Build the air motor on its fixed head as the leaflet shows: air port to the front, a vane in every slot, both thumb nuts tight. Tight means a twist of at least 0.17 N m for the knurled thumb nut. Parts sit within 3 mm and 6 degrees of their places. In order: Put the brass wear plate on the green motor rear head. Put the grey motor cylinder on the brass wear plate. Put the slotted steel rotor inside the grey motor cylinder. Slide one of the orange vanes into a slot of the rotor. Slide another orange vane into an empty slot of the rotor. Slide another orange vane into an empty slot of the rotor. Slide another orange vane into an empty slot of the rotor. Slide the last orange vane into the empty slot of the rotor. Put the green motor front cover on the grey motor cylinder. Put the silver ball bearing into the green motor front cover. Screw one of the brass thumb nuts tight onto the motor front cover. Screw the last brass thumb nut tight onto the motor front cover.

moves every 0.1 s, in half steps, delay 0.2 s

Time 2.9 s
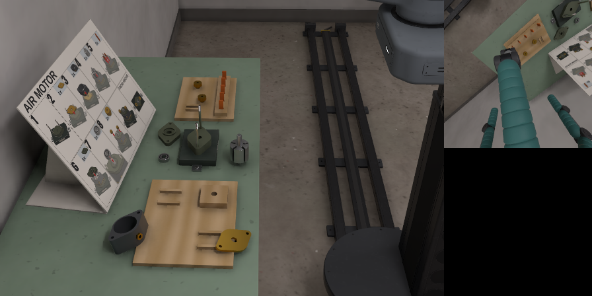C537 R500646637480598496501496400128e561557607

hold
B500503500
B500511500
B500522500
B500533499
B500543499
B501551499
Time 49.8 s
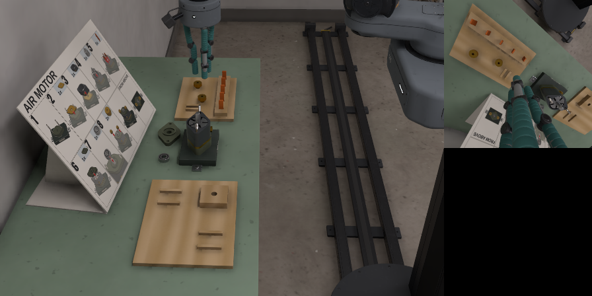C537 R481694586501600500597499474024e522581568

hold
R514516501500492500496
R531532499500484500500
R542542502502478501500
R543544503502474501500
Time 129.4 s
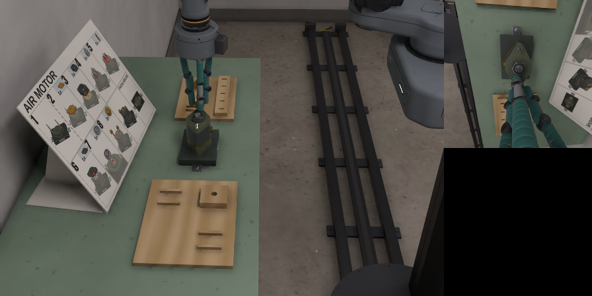C537 R479699557501600500425500434023e520581555

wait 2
R500496500500544500500
R500496500500588500500
R500496500500602500500
R500496500500604500500
R500496500500604500500
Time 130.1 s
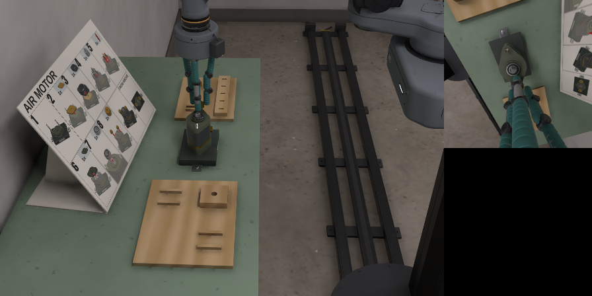C537 R479699557501600500404501472023e519581554

R500496500500604500500
R500496500500604500500
R500496500500604500500
R500496500500606500500
R500496500499606502500
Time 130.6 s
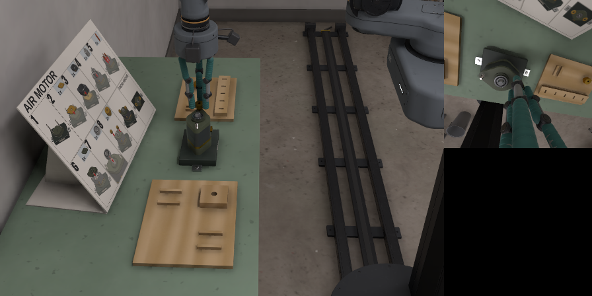C537 R479699557501600500424501565023e518581553

R500496500499604502500
R500496500500604500500
R500496500500604500500
R500496500500598500500
R500496500500576500500
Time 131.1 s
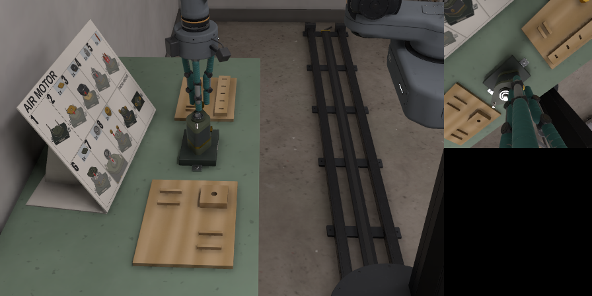C537 R479699557501600500504500600023e518580551

R500496500502550501500
R500496500502536501500
R500496500500534500500
R500496500500534500500
R500496500500538500500
